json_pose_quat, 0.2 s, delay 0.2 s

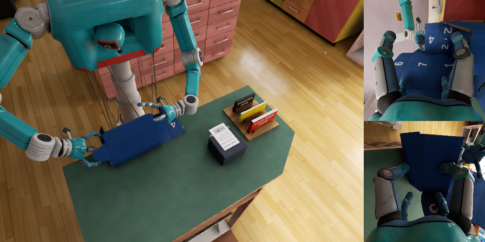R 456 -217 94, -6 71 -71, 66 56 50, 80, tips 0 -47 124, 47 0 123, 0 46 123, -47 0 123. L 420 -11 115, 7 -99 8, -69 -11 -71, 126, tips 0 70 124, 72 0 123, 0 -72 123, -73 0 123. Base. Camera 1003 -132 918, -53 26 -81, 43 90 1
{"right": {"position": [0.456, -0.217, 0.094], "rotation": [0.163, -0.314, -0.868, -0.348], "gripper": 0.080, "thumb": [0.000, -0.047, 0.124], "index": [0.047, 0.000, 0.123], "middle": [0.000, 0.046, 0.123], "ring": [-0.047, 0.000, 0.123]}, "left": {"position": [0.420, -0.011, 0.115], "rotation": [0.252, 0.277, -0.618, 0.691], "gripper": 0.126, "thumb": [0.000, 0.070, 0.124], "index": [0.072, 0.000, 0.123], "middle": [0.000, -0.072, 0.123], "ring": [-0.073, 0.000, 0.123]}, "base": [0.000, 0.000, 0.000]}

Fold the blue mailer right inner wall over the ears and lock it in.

{"right": {"position": [0.457, -0.198, 0.079], "rotation": [0.164, -0.314, -0.869, -0.347], "gripper": 0.082, "middle": [0.000, 0.048, 0.123]}, "left": {"position": [0.421, -0.008, 0.100], "rotation": [0.254, 0.286, -0.620, 0.685], "thumb": [0.000, 0.077, 0.120], "ring": [-0.093, 0.000, 0.111]}}
